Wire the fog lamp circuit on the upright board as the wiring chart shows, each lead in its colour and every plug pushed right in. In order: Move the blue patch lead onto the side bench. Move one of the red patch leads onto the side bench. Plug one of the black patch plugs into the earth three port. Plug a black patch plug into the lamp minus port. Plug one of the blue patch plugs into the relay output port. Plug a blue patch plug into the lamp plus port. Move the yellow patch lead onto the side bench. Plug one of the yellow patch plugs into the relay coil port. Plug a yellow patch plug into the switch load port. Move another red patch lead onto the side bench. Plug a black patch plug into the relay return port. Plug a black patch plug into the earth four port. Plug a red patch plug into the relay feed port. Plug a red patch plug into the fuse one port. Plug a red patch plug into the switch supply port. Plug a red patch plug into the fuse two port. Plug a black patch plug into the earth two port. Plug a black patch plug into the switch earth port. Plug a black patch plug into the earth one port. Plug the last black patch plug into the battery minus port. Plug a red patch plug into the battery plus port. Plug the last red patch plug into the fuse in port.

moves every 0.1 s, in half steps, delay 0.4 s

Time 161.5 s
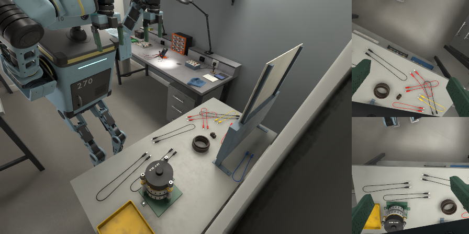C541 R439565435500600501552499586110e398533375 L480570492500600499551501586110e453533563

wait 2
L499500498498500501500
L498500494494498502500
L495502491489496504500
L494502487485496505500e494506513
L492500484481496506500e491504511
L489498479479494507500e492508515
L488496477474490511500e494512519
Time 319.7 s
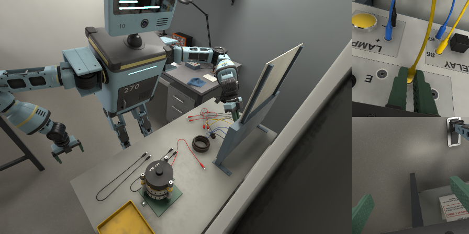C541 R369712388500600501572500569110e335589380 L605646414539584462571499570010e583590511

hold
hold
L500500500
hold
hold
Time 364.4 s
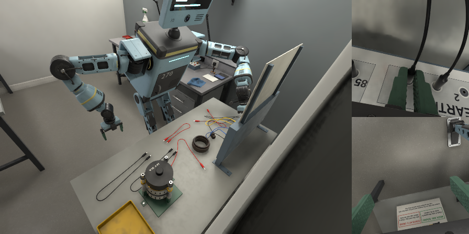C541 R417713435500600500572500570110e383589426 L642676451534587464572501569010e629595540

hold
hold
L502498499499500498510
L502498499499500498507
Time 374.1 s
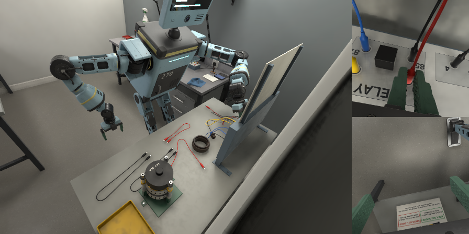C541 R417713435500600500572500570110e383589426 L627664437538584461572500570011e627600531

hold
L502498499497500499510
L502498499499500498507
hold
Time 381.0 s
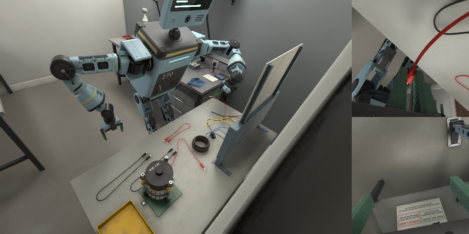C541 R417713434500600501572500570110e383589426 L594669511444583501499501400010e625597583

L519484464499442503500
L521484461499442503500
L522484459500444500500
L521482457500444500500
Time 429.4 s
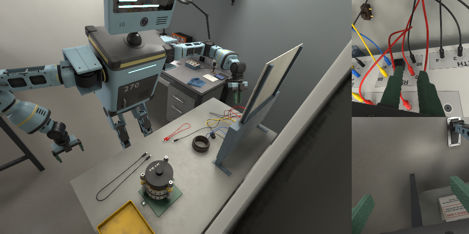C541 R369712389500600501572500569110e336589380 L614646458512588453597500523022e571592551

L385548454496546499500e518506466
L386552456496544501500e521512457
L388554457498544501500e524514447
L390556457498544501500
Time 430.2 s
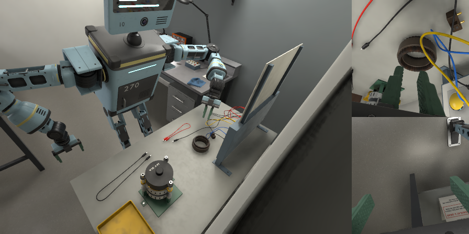C541 R369712389500600501572500569110e336589380 L563666439477585453589500455022e576596540

L399556463499540503500e503538402
L409556463499536503500e496542406
L437556475498526501500e491540429
L464552487498514501500e490534459
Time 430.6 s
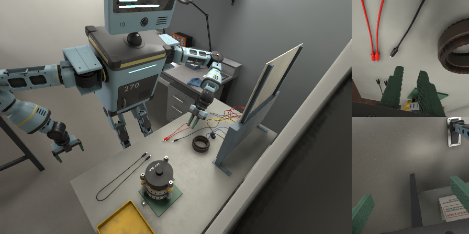C541 R369712389500600501572500569110e336589380 L540679430461584462570500429022e581602522

L486530496
L497512499500502500500
hold
hold
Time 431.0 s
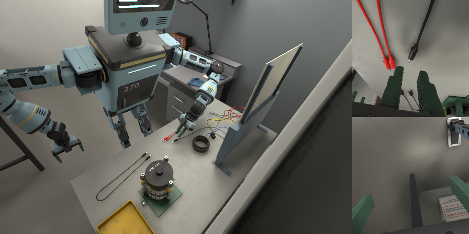C541 R369712389500600501572500569110e336589380 L523691423452583471551500414022e580611503

hold
hold
L501498502
hold
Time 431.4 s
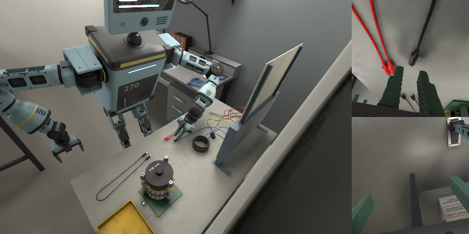C541 R369712389500600501572500569110e336589380 L522694423451583472550500413022e579614500

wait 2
L507508502500498500500
L512516504500496500500
L510524505
L504526501
L500524500
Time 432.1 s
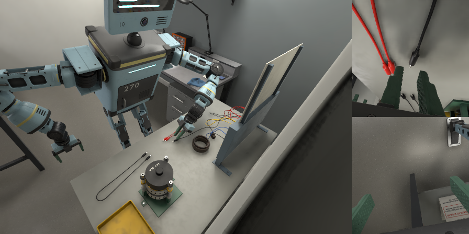C541 R369712389500600501572500569110e336589380 L522693423451583472550500413022e580613501

L500518500499500498500
L500510500
L498504501
hold
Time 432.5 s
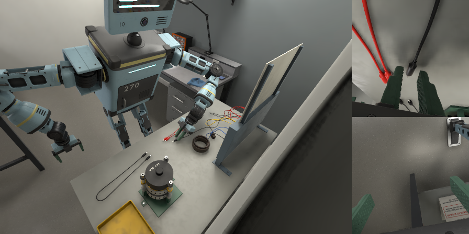C541 R369712389500600501572500569110e336589380 L524698424451583471551500414022e579616501

L500500500500500500478
hold
L500500500
hold
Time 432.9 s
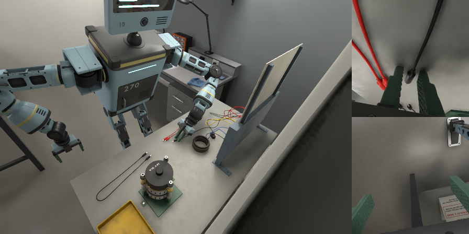C541 R369712389500600501572500569110e336589380 L524700424452583471551500414022e578617501

hold
hold
L500462500502488499500
L501426502504474499500
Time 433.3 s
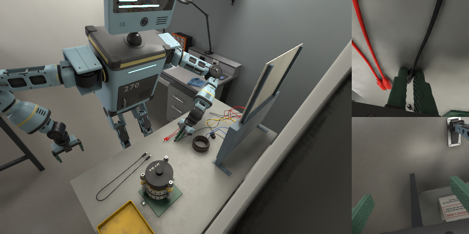C541 R369712389500600501572500569110e336589380 L524700424452583471551500414011e578617501

L501418504505462496500e509472539
L500428506507452496500e505488539
L504428507510446492500
L507422508514446491500
L507424508516448492500
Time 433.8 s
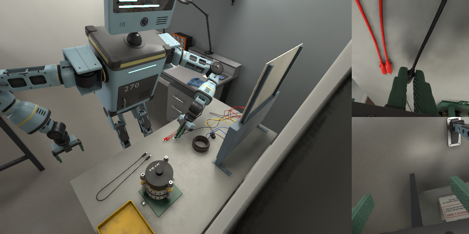C541 R369712389500600501572500569110e336589380 L524690424458584466562500422011e580613504

L508432510519448494500
L510432509523448494500
L514428510524448496500e505452458
L524422509516446499500e504446475
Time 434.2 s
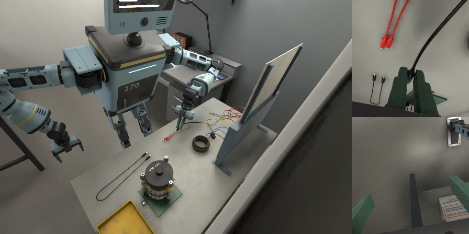C541 R369712389500600501572500569110e336589380 L525674425478589460588500452011e581609509

L540420506509446501500
L567436498498446501500
L595456489489446499500
L618474481484448495500
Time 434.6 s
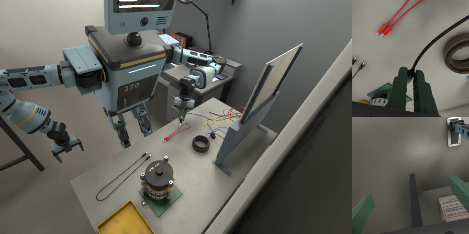C541 R369712389500600501572500569110e336589380 L529658427497595469599500489011e582602503

L630484477480452492500e498498549
L633488476480454490500e499500540
L633490474480456490500e498502526
L626502472484462489500e499510511
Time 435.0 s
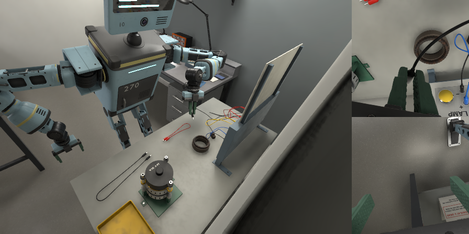C541 R369712389500600501572500569110e336589380 L545646426510594467595500530011e582594507

L614510470485468488500e500512494
L588518466490480491500e501512478
L559514463496492495500
L529506473
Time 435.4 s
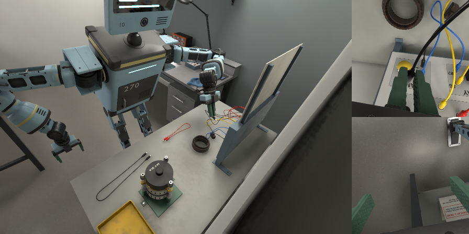C541 R369712389500600501572500569110e336589380 L574643421529587460580501560011e582595516

L507504489499500498500
hold
hold
hold
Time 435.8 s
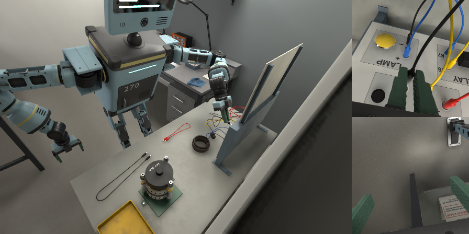C541 R369712389500600501572500569110e336589380 L591646414538583460571500570011e582597513

hold
hold
L498500501
hold
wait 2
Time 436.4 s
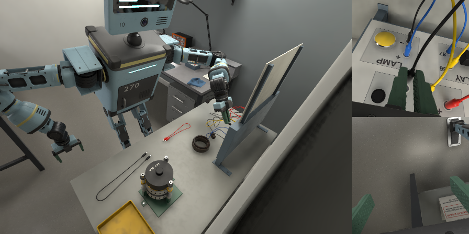C541 R369712389500600501572500569110e336589380 L591646413539583460571500570011e582597512

L511500490497498499500
L521500482497496497500
L520500483
L513498487
L509498490
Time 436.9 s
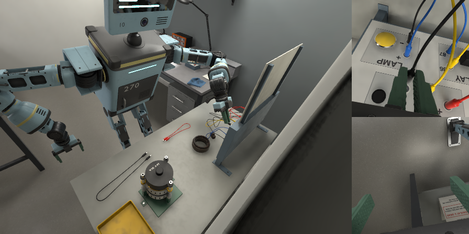C541 R369712389500600501572500569110e336589380 L591646413539583460572500570011e582597512

L513498487497498499500
hold
L515498489
hold
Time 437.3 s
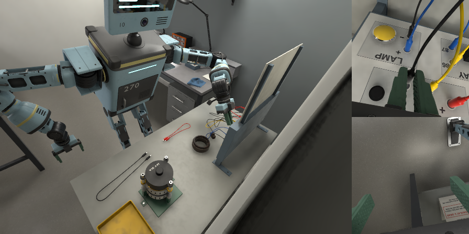C541 R369712389500600501572500569110e336589380 L594647411540582460570500571011e582598509

hold
L507498496
L503496501
L503496501
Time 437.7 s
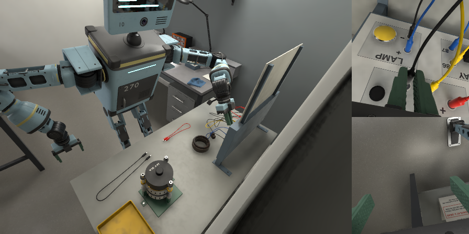C541 R369712389500600500572500569110e335589380 L594647410540583461570500571011e582598508

L503494501
L505494496
L510496492
L510498492
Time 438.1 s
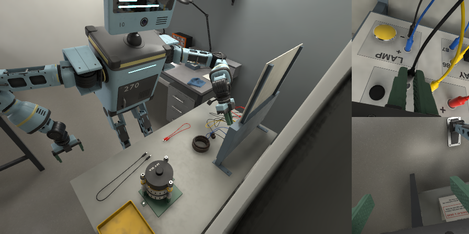C541 R369712389500600501572500569110e335589380 L594646410541582460570500572011e582598509

hold
hold
L509498495
L510498492
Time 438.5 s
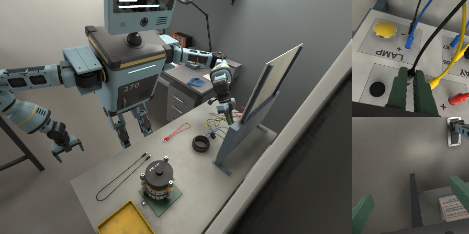C541 R369712389500600501572500569110e335589380 L595646410541582460570501571011e582598508

L507500496
hold
hold
L512500492
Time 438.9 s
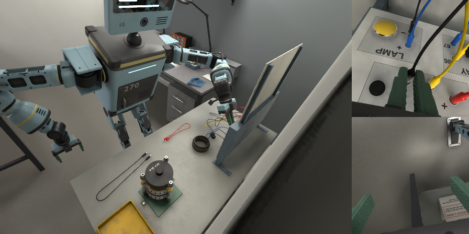C541 R369712389500600501572500569110e335589380 L595645409540582459570501571011e582598508

L518500485
L525500479
L528498476
Le499494492
hold
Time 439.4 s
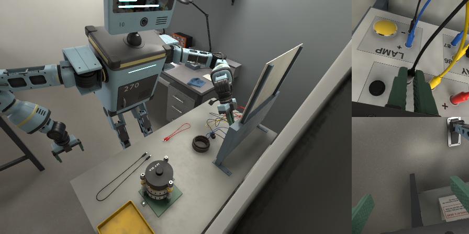C541 R369712389500600501572500569110e336589380 L596646409540583460570501571011e582598507

L513496494
L506496498
L506496498
L506496498
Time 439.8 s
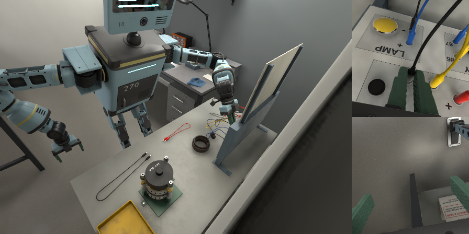C541 R369712389500600500572500569110e336589380 L597646407539583461570500571011e582597505

hold
hold
L500500500500500500500
hold
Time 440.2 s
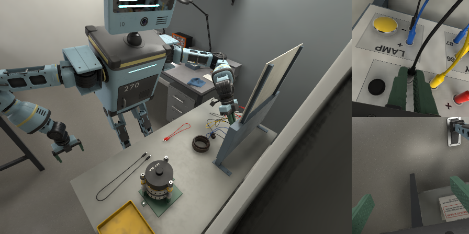C541 R369712389500600501572500569110e336589380 L597646407540582460570500571011e582597506

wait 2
L500500500500500500510
L500500500500500500507
hold
L488480515499494498500
L473456532499490498500
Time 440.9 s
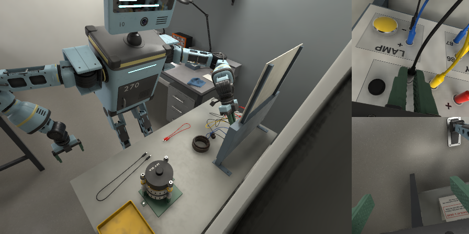C541 R369712389500600501572500569110e336589380 L597646407540582460570500571012e582597506

L458454546500478500500
L450472551501464502510
L458482539501458502505
L476488523501462502500e499488473
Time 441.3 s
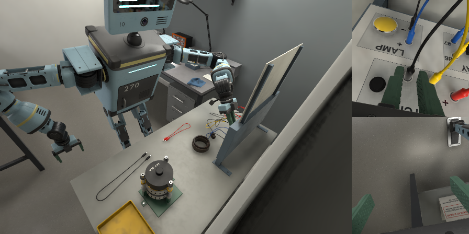C541 R369712389500600501572500569110e336589380 L596643409542582461568500573021e582597507

L489494510503476501500
hold
hold
L500500500500500500500
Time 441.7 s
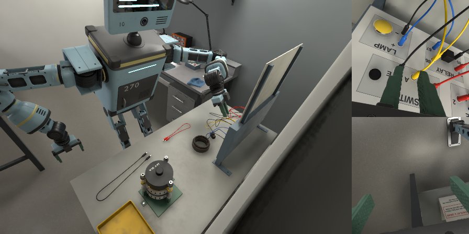C541 R369712389500600501572500569110e336589380 L587636418550582472548501588023e582594508

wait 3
B500498500
B500495500
R499500498 B499492500
B498489500
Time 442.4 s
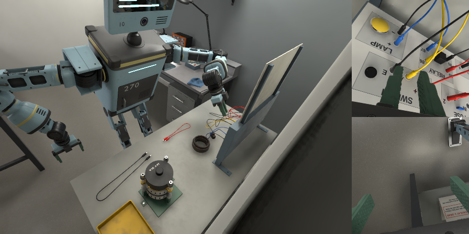C541 R369712389500600501572500569110e336589380 L586636419552582476541500591023e582593505

B498486500
B498483500
B497480500
B496478500
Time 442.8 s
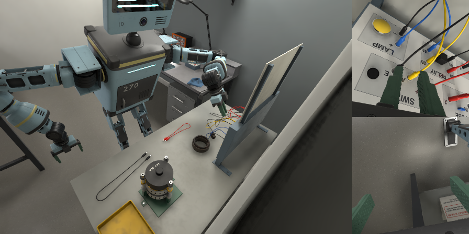C541 R368712388500600501572500569110e334589379 L585636418552582476542500591023e581593504

B496476500
B496474500
B496471500
B496469500
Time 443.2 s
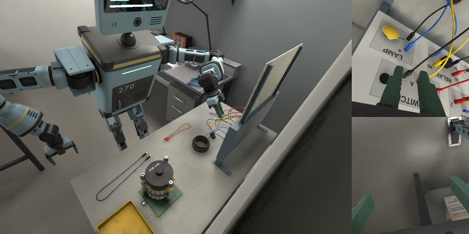C541 R362712383500600501572500569110e328589375 L579636414552582476542500591023e575593500

B496467500
B495466500
B495465500
B494464500
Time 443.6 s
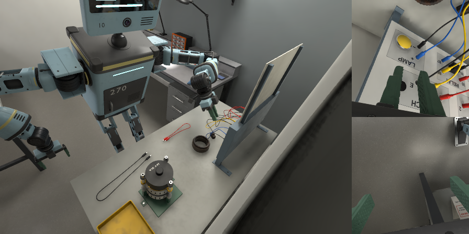C541 R352712377500600501572500569110e319589368 L569636407552582476542500591023e566593493

L500500500 B494462500
B494461500
B495461500
B495461500
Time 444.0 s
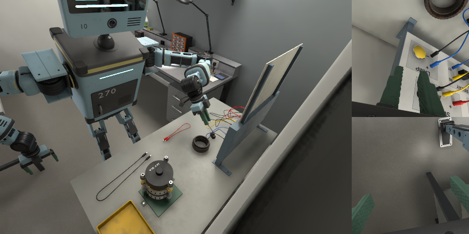C541 R340712368500600501572500569110e307589359 L557636398552582476542500591023e554593484

B494460500
B494460500
B494461499
B494462499
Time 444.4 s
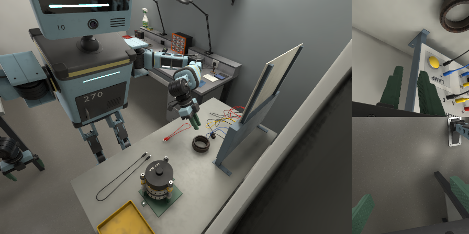C541 R326712358500600501572500569110e293589349 L543636388552582476542500591023e540593475

B495462500
B495463501
B495464500
B495466500
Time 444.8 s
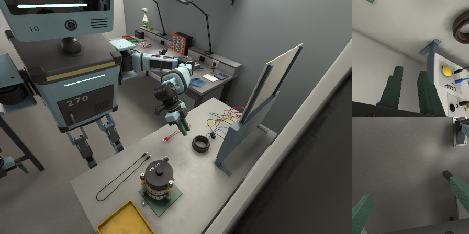C541 R312712348500600501572500569110e279589339 L529636378552582476542500591023e526593464

B495467500
B495469500
B496471500
B496474500
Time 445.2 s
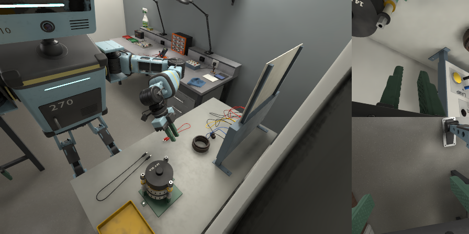C541 R299712338500600501572500569110e266589330 L516636368552582476542500591023e513593455

B497476500
B497478500
B497480500
B497483500
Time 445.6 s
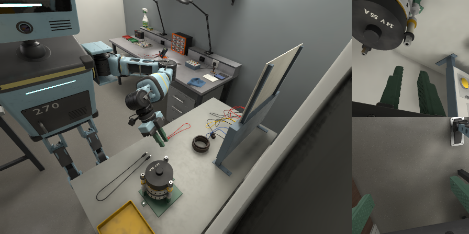C541 R288712330500600501572500569110e254589321 L505636360552582476542500591023e501593447

B498486500
B499489500
B499492500
B499495500
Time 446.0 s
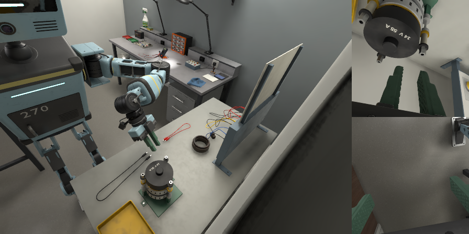C541 R280712324500600501572500569110e246589316 L497636354552582476542500591023e493593441

B499497500
hold
hold
hold
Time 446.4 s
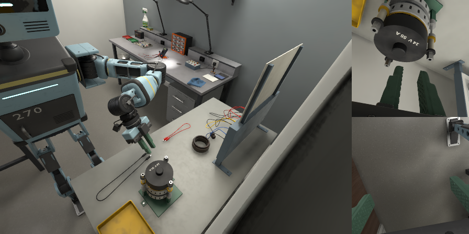C541 R276712321500600501572500569110e242589313 L493636351552582476542500591023e489593438

L494512519500482500500
L486522539500464500500
L480530547501454502500
L479532551501450502500
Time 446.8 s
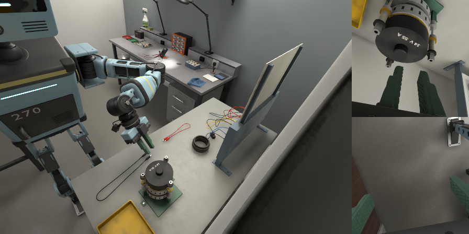C541 R275712321500600501572500569110e242589312 L492636351552582476542500591023e488593437

L480536553501448502500e499510484
L480544553503446501500e499496484
L477558552503446501500e498492482
L477574552501448502500e499494484
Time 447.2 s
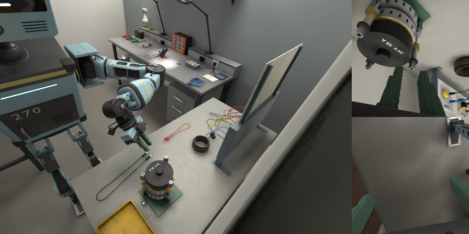C541 R275712321500600501572500569110e242589312 L489641359556582490516501599023e488595436

L481590555501448502500e498520488
L480592553500448500500e498542494
L480598553501448502500e494556500
L480602553501448502500e493560504
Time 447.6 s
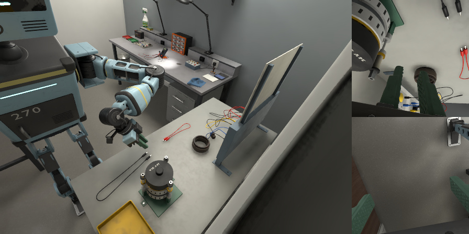C541 R275712321500600501572500569110e242589312 L484652371555582513477500597023e488596433

L481598549498452501500e490558508
L482594542498458501500e491554510
L489578529498472501500e491540505
L493562517501486502500
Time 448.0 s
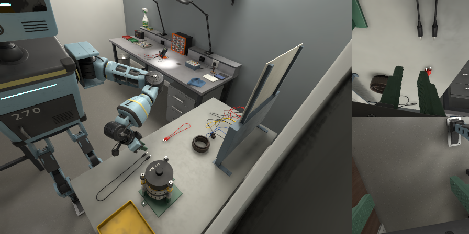C541 R275712321500600501572500569110e242589312 L480672382546583533441500581023e487603431

L497532505500494500500
L500510500
hold
hold
